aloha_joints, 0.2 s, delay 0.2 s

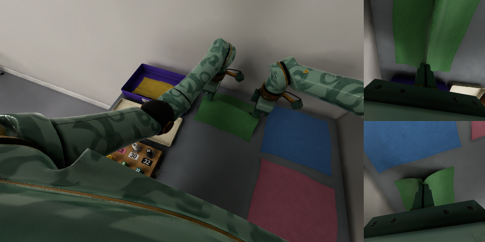R joints 86 15 -107 65 -115 81 -58, 553 -109 63, 1 -1 -100, -100 6 -1, 2. L joints 51 -12 -13 55 136 127 59, 566 84 62, -1 0 -100, -100 6 1, 2. Torso joints 358. Base. Camera 122 27 579, 48 20 -86, 39 -92 0
[0.888, -0.207, -0.230, 0.966, 2.369, 2.223, 1.035, 0.02, 1.508, 0.268, -1.867, 1.136, -1.999, 1.416, -1.013, 0.02, 0.358, 0.000, 0.000, 0.000]

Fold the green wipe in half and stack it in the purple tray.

[0.908, -0.189, -0.264, 1.016, 2.342, 2.335, 0.986, 0.00, 1.551, 0.284, -1.865, 1.179, -1.991, 1.451, -1.009, 0.00, 0.358, 0.000, 0.000, 0.000]
